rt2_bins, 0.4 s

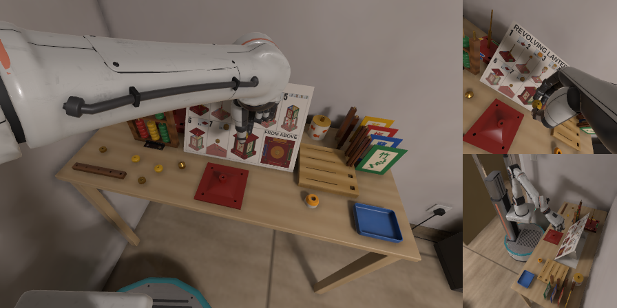R 551 -332 207, 0 1 -100, 98 -19 0, 19, tips 21 46 175, 34 87 178, 8 85 177, -15 61 79, -31 60 72. Camera 107 -293 622, 66 -1 -75, 2 -100 3

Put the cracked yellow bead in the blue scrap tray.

0 100 61 106 128 128 107 248 128 128 128 128 128 128 128 128 128 128 128 128 128 128 128
